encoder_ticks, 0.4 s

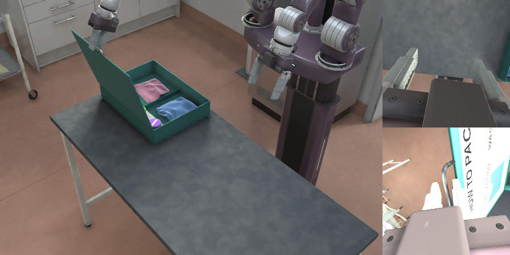R joints 28 58 5 45 18 48 53, 662 -455 415, 48 0 -88, -88 1 -48, 21. L joints 0 -4 17 120 3 25 -5, 425 182 472, 38 -2 -93, -5 -100 0, 92. Torso joints 930. Base. Camera 1330 913 1317, -48 -58 -66, -77 64 0
2369,2708,2101,2556,2248,2598,2657,21,2045,1998,2243,3416,2077,2329,1996,92,930,0,0,2048

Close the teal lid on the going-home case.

2369,2699,2107,2566,2250,2588,2652,9,2045,1998,2243,3416,2077,2329,1995,92,930,0,0,2048
